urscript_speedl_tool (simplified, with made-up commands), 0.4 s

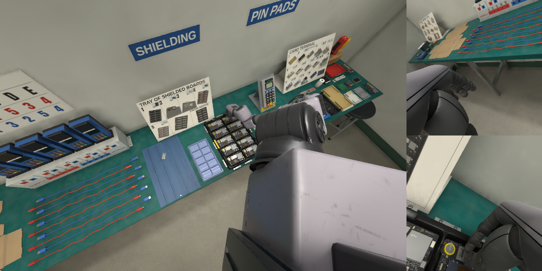R 174 878 542, -1 100 1, -25 -1 97, 0, tips 15 39 124, 21 54 126, 5 45 65, -12 42 58, -28 39 52. L -222 706 -375, 0 100 0, 97 0 -24, 96, tips 15 12 123, 26 -105 124, 5 -106 125, -16 -106 122, -40 -102 103. Base. Head -76 66. Camera 900, 0 91 41, 100 0 0

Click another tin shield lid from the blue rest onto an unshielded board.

right: speedl(in_tool([-0.003, -0.005, 0.019, 0.00, 0.00, 0.00]), a=5)
right: rq_move(255)
right: set_thumb([0.000, 0.000, 0.000])
right: set_index([0.000, 0.000, 0.000])
right: set_middle([0.000, 0.000, 0.000])
right: set_ring([0.000, 0.000, 0.000])
right: set_little([0.000, 0.000, 0.000])
left: speedl(in_tool([0.000, 0.000, 0.000, 0.00, 0.00, 0.00]), a=5)
left: rq_move(0)
left: set_thumb([0.000, 0.000, 0.000])
left: set_index([0.000, 0.000, 0.000])
left: set_middle([0.000, 0.000, 0.000])
left: set_ring([0.000, 0.000, 0.000])
left: set_little([0.000, 0.000, 0.000])
set_base([0.000, 0.000, 0.000])
set_head([0.00, 0.00])
